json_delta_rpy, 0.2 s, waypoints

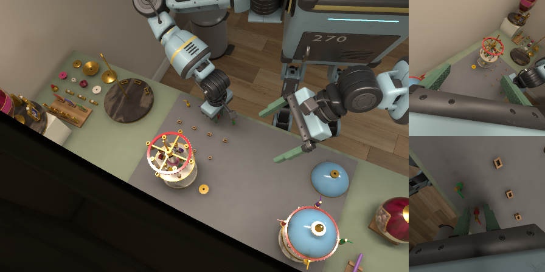R 264 -378 32, 0 0 -100, 83 -56 0, 29. L 477 -208 367, 26 -72 -64, -94 -34 0, 110. Base. Camera 791 -258 1051, -39 -14 -91, -14 99 -9

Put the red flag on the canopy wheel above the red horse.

{"right": {"position": {"x": 0.1, "y": -0.1, "z": 0.2}, "grip": 0.10}, "left": {"position": {"x": 0.0, "y": 0.0, "z": -0.1}}, "base": {"forward": -0.2, "left": 0.1, "turn_left": 0.0}}
